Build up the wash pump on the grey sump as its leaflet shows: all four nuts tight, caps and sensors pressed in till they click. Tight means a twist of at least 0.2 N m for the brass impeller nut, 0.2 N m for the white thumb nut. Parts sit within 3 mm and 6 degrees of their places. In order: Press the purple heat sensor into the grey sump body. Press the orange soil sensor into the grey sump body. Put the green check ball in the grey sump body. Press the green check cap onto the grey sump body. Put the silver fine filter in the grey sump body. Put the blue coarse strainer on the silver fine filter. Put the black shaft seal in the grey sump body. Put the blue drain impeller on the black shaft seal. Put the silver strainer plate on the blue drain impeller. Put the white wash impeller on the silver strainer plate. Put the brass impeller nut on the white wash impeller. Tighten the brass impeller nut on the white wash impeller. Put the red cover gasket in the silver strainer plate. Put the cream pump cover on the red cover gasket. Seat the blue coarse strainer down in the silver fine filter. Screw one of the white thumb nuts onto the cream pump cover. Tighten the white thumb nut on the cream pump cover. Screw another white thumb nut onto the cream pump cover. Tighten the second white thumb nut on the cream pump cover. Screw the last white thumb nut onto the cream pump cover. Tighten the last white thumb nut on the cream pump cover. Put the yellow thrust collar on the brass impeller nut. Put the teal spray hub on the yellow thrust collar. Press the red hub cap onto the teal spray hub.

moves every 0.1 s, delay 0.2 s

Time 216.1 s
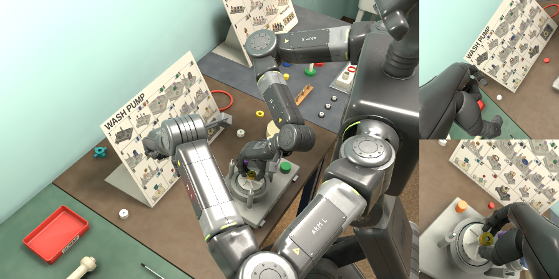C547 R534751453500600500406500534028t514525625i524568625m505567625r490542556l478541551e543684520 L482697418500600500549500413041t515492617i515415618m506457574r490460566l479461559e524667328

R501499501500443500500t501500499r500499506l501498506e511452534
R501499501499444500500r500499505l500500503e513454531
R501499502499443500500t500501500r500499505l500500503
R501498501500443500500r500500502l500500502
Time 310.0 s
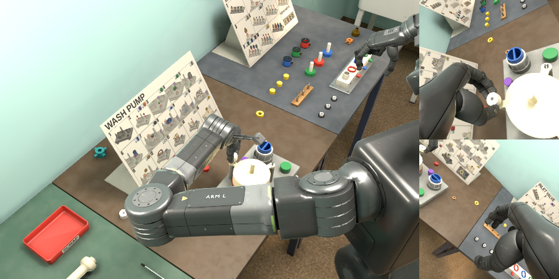C547 R622697508500600500410500544062t515509624i524585626m506585625r490540566l478539560e710681473 L521743464505600498477500403017t515470624i524437625m507440625r490457556l478458551e476684372

hold
hold
hold
hold
hold
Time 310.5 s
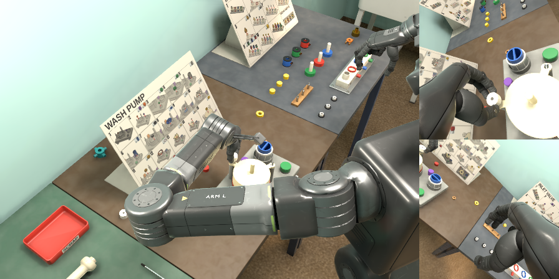C547 R622697508500600500410500544062t515509624i524585626m506585625r490540566l478539560e710681473 L521743464505600498477500403017t515471624i524437625m507440625r490457556l478458551e476684372

L499502498
hold
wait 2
L500502498
hold
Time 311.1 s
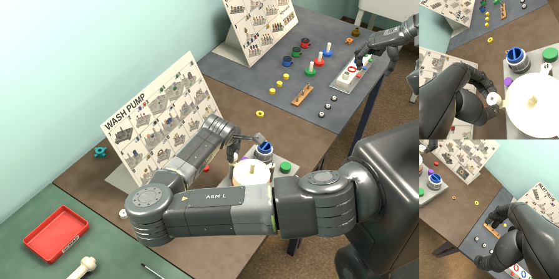C547 R622697508500600500410500544062t515509624i524585626m506585625r490540566l478539560e710681473 L520743464505600498477500403017t515470624i524437625m507440625r490457556l478458551e476684372

L501502498
L501502499
hold
L499502499
